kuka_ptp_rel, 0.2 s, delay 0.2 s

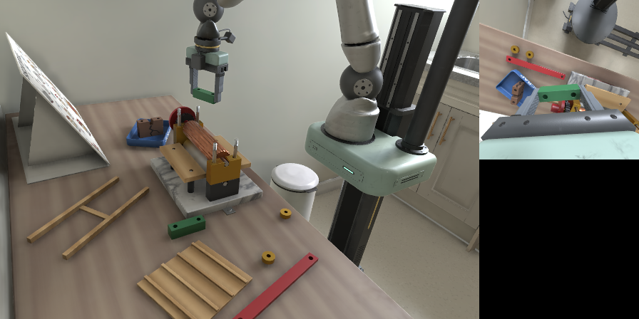R joints 42 15 17 114 -6 52 -45, 433 -196 170, 0 0 -100, -40 92 0, 75. Torso joints 499. Base. Camera 851 637 506, -48 -72 -50, -86 51 8

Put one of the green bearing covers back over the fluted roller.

PTP_REL {A1 -0.80, A2 2.04, A3 3.65, A4 -3.57, A5 -1.91, A6 2.33, A7 -14.76}
GRIP(65.3)
